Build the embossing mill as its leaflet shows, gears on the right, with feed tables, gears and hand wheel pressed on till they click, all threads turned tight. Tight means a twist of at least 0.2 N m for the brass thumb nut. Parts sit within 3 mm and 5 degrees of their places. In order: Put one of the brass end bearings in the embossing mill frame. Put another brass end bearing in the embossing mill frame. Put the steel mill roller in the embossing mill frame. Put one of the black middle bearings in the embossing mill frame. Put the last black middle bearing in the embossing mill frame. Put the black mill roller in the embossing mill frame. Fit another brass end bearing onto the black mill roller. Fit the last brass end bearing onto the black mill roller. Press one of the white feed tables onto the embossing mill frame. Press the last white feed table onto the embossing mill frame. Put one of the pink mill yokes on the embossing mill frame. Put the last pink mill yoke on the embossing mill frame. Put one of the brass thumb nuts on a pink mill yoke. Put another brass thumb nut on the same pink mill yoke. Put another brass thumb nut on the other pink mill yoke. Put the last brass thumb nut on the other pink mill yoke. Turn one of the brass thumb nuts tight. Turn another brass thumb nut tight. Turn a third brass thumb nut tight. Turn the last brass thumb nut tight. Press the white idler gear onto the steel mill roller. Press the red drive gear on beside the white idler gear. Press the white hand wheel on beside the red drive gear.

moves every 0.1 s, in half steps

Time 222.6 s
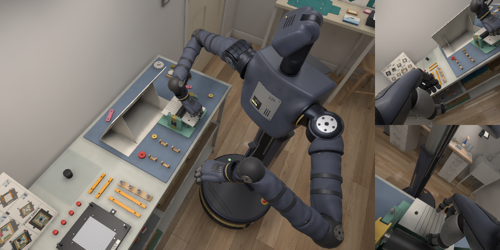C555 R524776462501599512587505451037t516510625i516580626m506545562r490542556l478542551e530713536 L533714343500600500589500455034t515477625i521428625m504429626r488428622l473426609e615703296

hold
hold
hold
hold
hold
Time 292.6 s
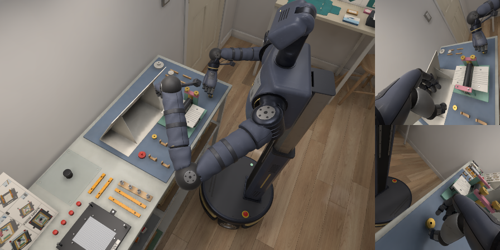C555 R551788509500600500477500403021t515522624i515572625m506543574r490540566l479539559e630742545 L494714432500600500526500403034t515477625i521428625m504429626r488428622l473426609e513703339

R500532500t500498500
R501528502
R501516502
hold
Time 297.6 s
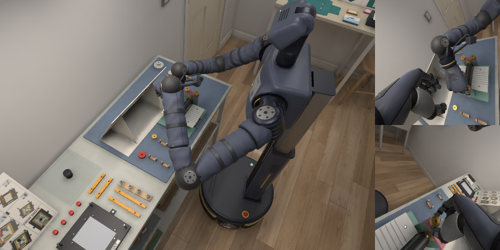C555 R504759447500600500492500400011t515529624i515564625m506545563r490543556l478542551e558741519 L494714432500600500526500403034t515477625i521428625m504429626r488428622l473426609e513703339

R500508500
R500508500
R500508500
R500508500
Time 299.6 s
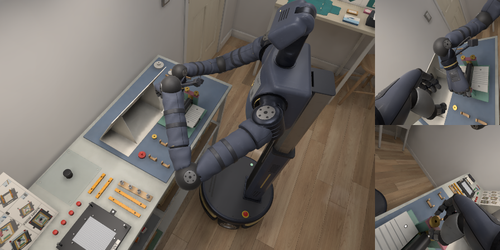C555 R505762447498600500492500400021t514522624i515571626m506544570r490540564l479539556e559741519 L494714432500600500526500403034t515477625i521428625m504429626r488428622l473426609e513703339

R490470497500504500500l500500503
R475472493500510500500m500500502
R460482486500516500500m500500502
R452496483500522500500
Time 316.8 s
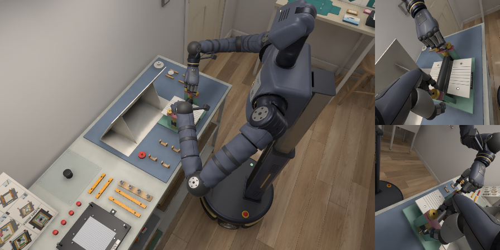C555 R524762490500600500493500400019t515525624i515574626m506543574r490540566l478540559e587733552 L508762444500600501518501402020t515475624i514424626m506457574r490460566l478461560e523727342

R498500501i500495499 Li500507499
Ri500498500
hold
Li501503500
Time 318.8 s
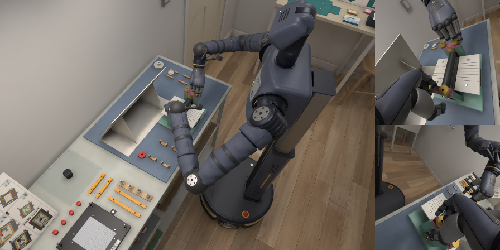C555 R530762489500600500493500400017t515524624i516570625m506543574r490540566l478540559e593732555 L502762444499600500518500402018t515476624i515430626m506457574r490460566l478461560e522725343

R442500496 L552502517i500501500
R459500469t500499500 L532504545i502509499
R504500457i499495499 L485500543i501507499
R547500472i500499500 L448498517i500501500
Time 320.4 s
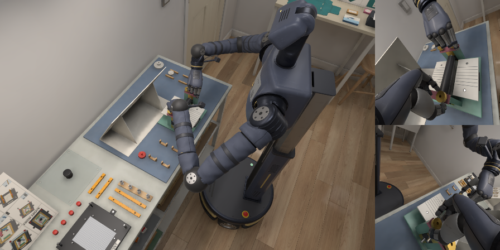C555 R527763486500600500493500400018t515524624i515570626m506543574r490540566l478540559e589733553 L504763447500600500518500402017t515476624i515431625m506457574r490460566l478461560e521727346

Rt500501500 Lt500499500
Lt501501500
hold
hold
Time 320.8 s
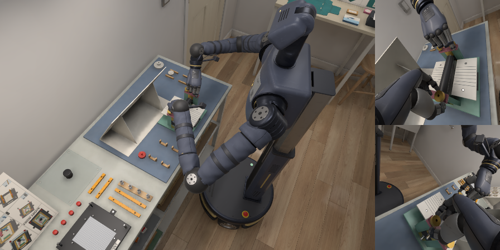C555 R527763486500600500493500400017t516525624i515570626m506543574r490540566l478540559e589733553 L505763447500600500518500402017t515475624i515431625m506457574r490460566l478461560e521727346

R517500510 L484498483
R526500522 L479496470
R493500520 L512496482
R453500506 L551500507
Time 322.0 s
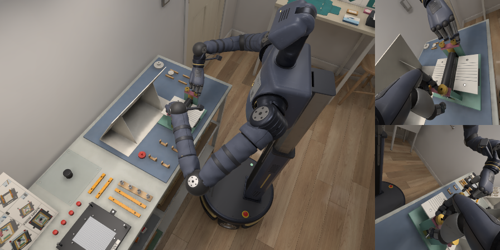C555 R530763489500600500493500400017t515525625i515570626m506543574r490540566l478540559e592732555 L502762444500600500519500402017t515475624i515429626m506457574r490460566l478461560e522726343

R446500483t499499500 L544504534
R479500459i499493499 L507502549i502510498
R527500461i500497500e505516487 L463498532t500501500i500503500
R557500485i500499500 L444500499
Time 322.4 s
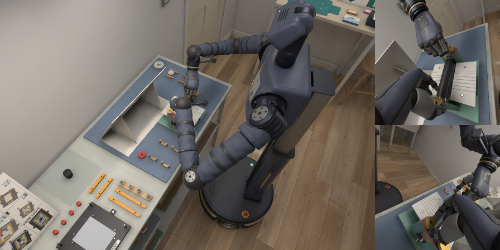C555 R524763483500600500493500400019t512522625i515569626m506543574r490540566l478540559e586735550 L506763450501600500519499402020t519479625i515431625m506457574r490460566l478461560e520728349

R551500520 L458498465t496496499i500499500
R521500541t507507499 L493498451t494491499
R472500537t503503500 L535502469t499497500
R443500515t501501500 L556500501
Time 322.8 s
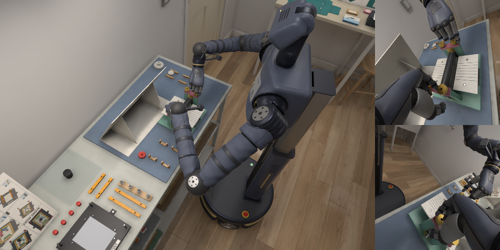C555 R529763489500600500493500400018t516525624i516572626m506543574r490540566l478540559e592733554 L503762443499600500519500402019t514475624i514426625m506457574r490460566l478461560e523726343

R448500483t499500500 L544502534i501505500e493512525
R479502459i499493499 L507502549i501510500
R526500463 L463500532i500504500
R559498485i500499500 L444500499i500501500
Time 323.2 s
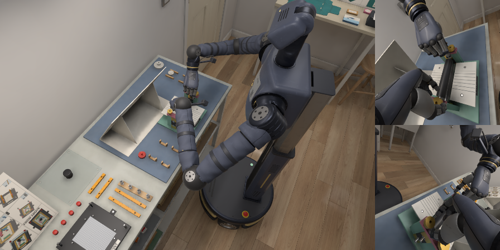C555 R524763483500600500493500400019t512522625i515569626m506543574r490540566l478540559e586735550 L506763450501600500519499402020t519479625i515431626m506457574r490460566l478461560e520727349

R552500517t503502500 L458498465i500499500
R521500541t506507500 L494498453t494492499
R473500539t502503500 L535502469
R443500515 L556502501t500499500
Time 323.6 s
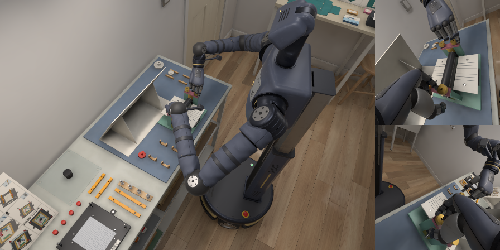C555 R529763489500600500493500400018t515525625i516572626m506543574r490540566l478540559e592732554 L503762443499600500519500402019t514475625i514426626m506457574r490460566l478461560e522725342

R448500483 L544502534i501505499
R480502461t500499500i500493499 L507502549t501501500i502510499
R526500463 L465500531i500503500
R559500485i500499500 L444500499
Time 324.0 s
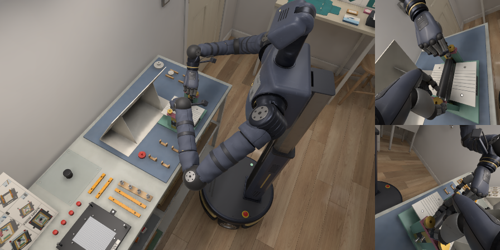C555 R523763484500600500493500400017t515524625i515569626m506543574r490540566l478540559e586735550 L507763450500600500519500402018t516477625i515431625m506457574r490460566l478461560e520728349

R552500517 L458498465t496496499
R521500541t506507499 L491498452t494492499
R472500537t502503500 L535502469
R441500515t500501500 L556500501t500499500
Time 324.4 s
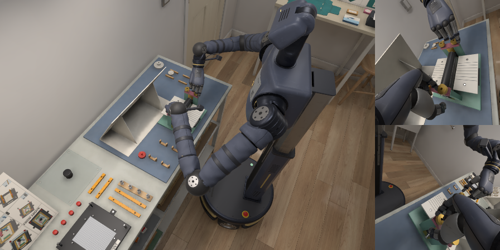C555 R529763489500600500493500400018t516525624i516572626m506543574r490540566l478540559e592732554 L503762443499600500519500402019t515475624i514427626m506457574r490460566l478461560e523725342

R446500483 L544502534
R480502461i499493499 L507502549i502510498
R527500461i500498499 L465500531t500501500i500503499
R559498485 L445500499
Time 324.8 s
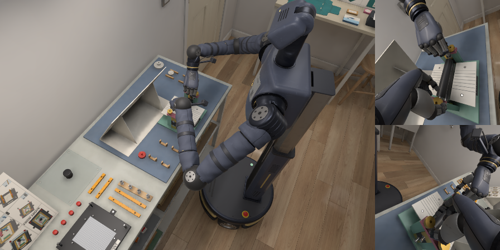C555 R524763483500600500493500400019t512522625i515569626m506543574r490540566l478540559e586734550 L506763450501600500519500402020t519479625i515432625m506457574r490460566l478461560e521728349

R552500517 L458498465t496496499i500499500
R521500541t506507499i500501500 L491498452t494492499
R472500537t502503499 L535502469
R441500515t500501500 L556500501t500499500
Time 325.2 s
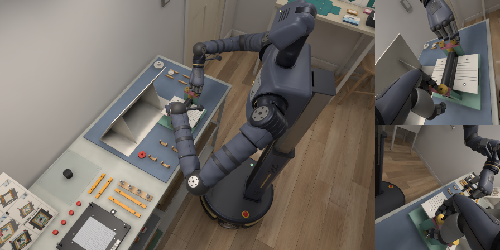C555 R530763489500600500493500400017t515525624i516570625m506543574r490540566l478540559e592732554 L502763443500600500519500402017t515475624i515430625m506457574r490460566l478461560e523726342

R448500483t500499500 L544502534t501501500
R482502460i499493499 L506502547i502510499
R527500461 L465500531i500503500
R557500485i500499500 L444500499
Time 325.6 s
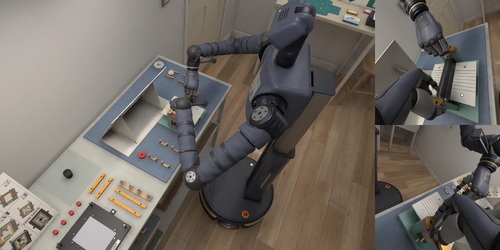C555 R524763483500600500493500400019t512522624i515569625m506543574r490540566l478540559e586734550 L506763450501600500519500402020t519479625i516431625m506457574r490460566l478461560e521728349

R551500518 L459498467
R521500541t505507500 L492498454t494492499
R475500538t501503500 L535502469
R443500515t500501500 L558500500t500499500e509504490
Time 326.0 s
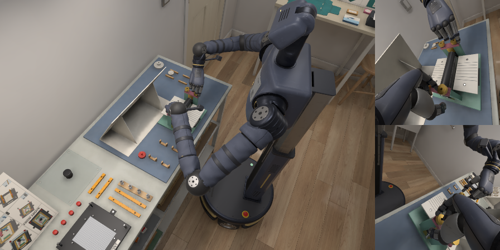C555 R529763489500600500493500400018t515525624i516572626m506543574r490540566l478540559e592732554 L503763444499600500519500402019t514475624i514427626m506457574r490460566l478461560e523726343

R447500481 L546502533
R477500460i499493499 L506502547i502509499
R526500463 L463500532
R556500484i500499500 L447500502i500501500
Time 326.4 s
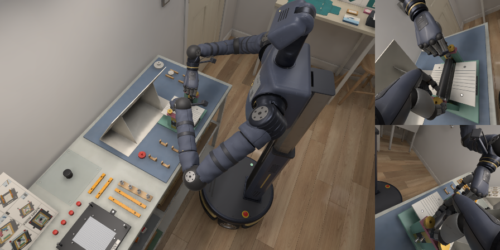C555 R524763483500600500493500400019t512523624i515569625m506543574r490540566l478540559e586734550 L506763450501600500519499402020t519479625i516431625m506457574r490460566l478461560e520728349

R535500507t503502500 L472498483i499500500
R495500519t507507500 L511498478t494492499
R480500519t503505499 L520500485t497493499
Rt501502500 Lt499497500
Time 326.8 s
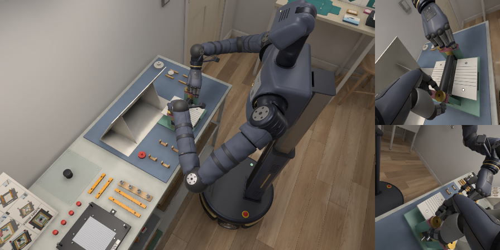C555 R527763486500600500493500400016t516525624i515569625m506543574r490540566l478540559e589733553 L504763447500600500519500402017t515475624i515431625m506457574r490460566l478461560e521727346

Rt499500500 Lt501500500
Lt501501500
Rt499499500
Lt500501500
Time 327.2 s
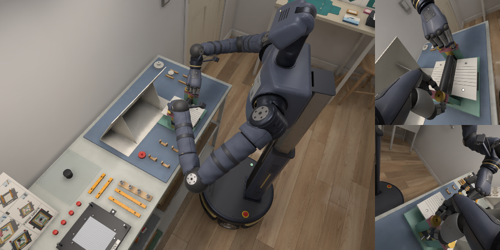C555 R527763486500600500493500400016t515525624i515569625m506543574r490540566l478540559e589733553 L504763447500600500519500402016t515475624i515431625m506457574r490460566l478461560e521727346

R509500505 L492500490
R526498517 L479500476
R513496521 L496500476
R469498515 L538498493
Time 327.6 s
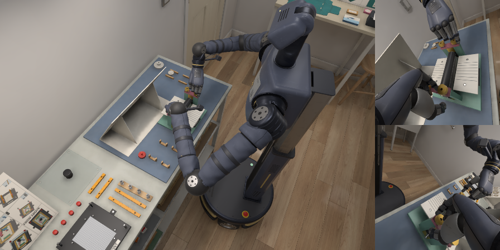C555 R530763489500600500493500400018t515524624i515572626m506543574r490540566l478540559e592732555 L502763443500600500519500402018t515476624i514429626m506457574r490460566l478461560e522725343

R446500494 L551500520i501502500
R459500467502502499500i499493499 L532504545i502509499
R504500457 L485502543i502508499
R547498472i500499500 L448500517i500502500
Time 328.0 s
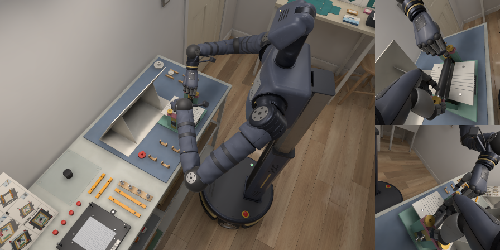C555 R523763485501600500492500400017t515524624i515569625m506543574r490540566l478540559e585734550 L508763449500600500519500402017t515476624i515430625m506457574r490460566l478461560e521728348

R557498503 L449498482
R539500532t507506500 L473496455t494494499i499499500
R495500541 L515500457t497494499
R453500528t501502500 L552502483t499498500
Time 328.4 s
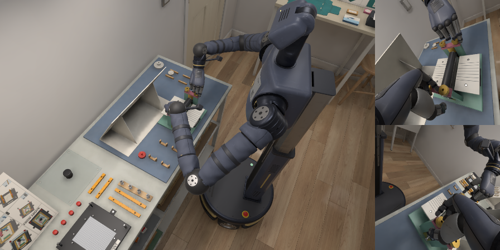C555 R530763488500600500492500400017t516524624i516569625m506543574r490540566l478540559e592732555 L502763444500600500519500402018t515476624i515430625m506457574r490460566l478461560e522726343

R443500497t499500500 L553502519
R459500469 L532504545i502509499
R504500457i499496499 L485500543i501508499
R547498472 L448498517i500502500
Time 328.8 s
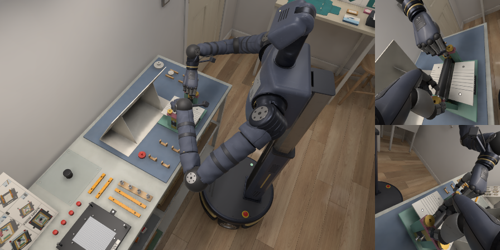C555 R523763484501600500492500400017t514524625i515570625m506543574r490540566l478540559e585734550 L507763450500600500519500402018t516476625i515431625m506457574r490460566l478461560e521729348

R557500503 L449498480t499499500
R541500533t507505499 L470498454t494494499i500499500
R496500543t505506499i500500501 L516500459t496494499
R453500528t501501500 L552500485t499499500
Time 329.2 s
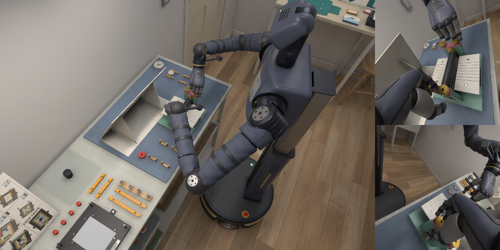C555 R530763489500600500492500400017t516525624i515570625m506543574r490540566l478540559e592732555 L502763444500600500519500402018t515476624i515430625m506457574r490460566l478461560e522726343

R443500497 L552500517
R459500469i499494499 L529504544i502509499
R504500457 L483500544i501507500
R547500472i500499499 L448498517i500502500
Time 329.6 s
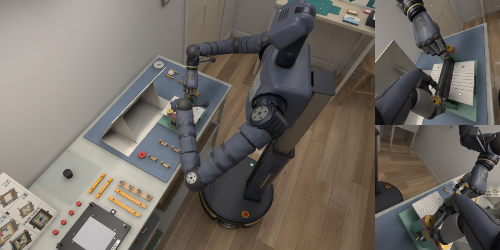C555 R523763484501600500492500400018t515523624i515569626m506543574r490540566l478540559e585734550 L507763450500600500519500402018t516477625i515431625m506457574r490460566l478461560e521729349

R557500503 L449498480
R541500531t507505500 L470498454t494494499i500499500e507476458
R495500541t504505499 L513500458t495494498
R453500528t501501500 L550502484t499498499
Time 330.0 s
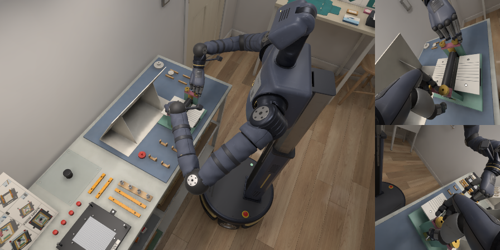C555 R530763488500600500492500400017t515524624i515569625m506543574r490540566l478540559e592731555 L502763444500600500519500402018t516475624i515429626m506457574r490460566l478461560e522725343

R443500497 L552502517t499500500
R456500471t499500500 L532502545i502509499
R502502458 L485500543i501507499
R547500472 L448500517i500502500
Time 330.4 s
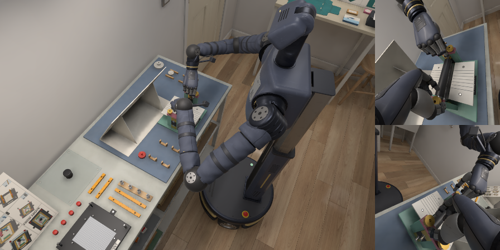C555 R523763484501600500492500400017t515524624i515570625m506543574r490540566l478540559e585734550 L507763450500600500519500402018t516477625i515431625m506457574r490460566l478461560e521728348

R550498497 L455498490
R517500515t507505500 L492496480i499499500
R484500519t507507500 L520500481t496492499
R484500513t504505500 L515502489
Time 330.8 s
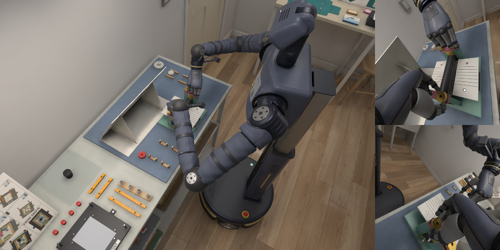C555 R527763486500600500492500400017t515524624i515570625m506543574r490540566l478540559e589733553 L504763447500600500519500402017t515476624i515431625m506457574r490460566l478461560e521727346

Rt501501500 Lt500499500
Rt499499500 Lt501501500
Rt498498500
hold
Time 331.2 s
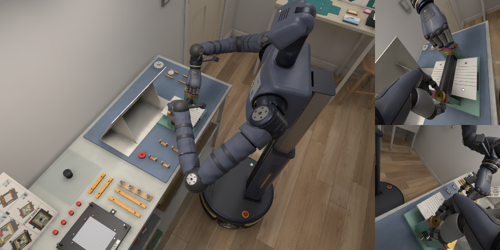C555 R527763486501600500492500400017t516525624i515570625m506543574r490540566l478540559e588733553 L504763447500600500519500402016t515475624i515431625m506457574r490460566l478461560e521727346

hold
R499500503496500502500 L499498498504500500500
R499500503492500501500 L501498497507500501500
hold
